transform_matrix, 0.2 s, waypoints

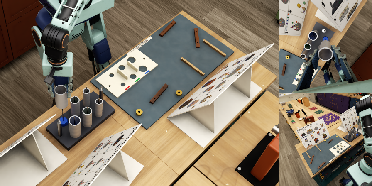R 459 -347 224, 0 0 -100, -60 -80 0, 43. Base. Camera 1296 -801 1539, -41 42 -81, 62 78 9
matrix: 0.801 -0.598 0.004 0.459 -0.598 -0.801 0.001 -0.347 0.002 -0.003 -1.000 0.224; gripper: 0.043
base: 0.000 0.000 0.000

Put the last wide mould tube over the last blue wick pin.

matrix: 0.801 -0.598 0.003 0.460 -0.598 -0.801 0.001 -0.347 0.001 -0.003 -1.000 0.189; gripper: 0.038
